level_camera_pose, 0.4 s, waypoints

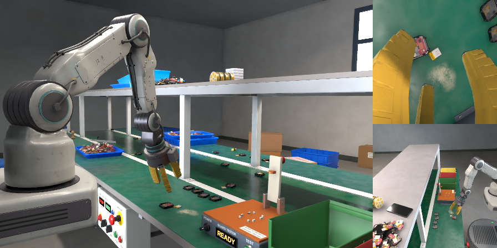R -60 286 1007, 25 89 38, 77 -42 48, 63. Camera 377, 0 8 100, 100 -1 0
R485572502525589538577458548063

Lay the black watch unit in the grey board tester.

R483591504500600500583500556062
